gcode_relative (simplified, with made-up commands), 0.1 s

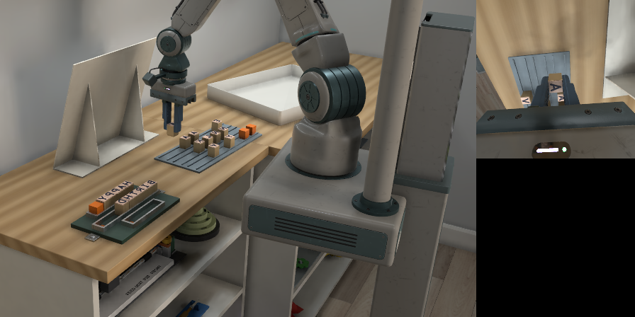R 487 -145 894, 1 0 -100, 98 -20 1, 21. Base. Camera -176 1294 1505, 29 -87 -40, -94 -34 5

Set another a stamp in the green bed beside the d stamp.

G91 G1 X-2.6 Y26.3 Z2.0 A0.0 B0.0 C0.2 S12.9
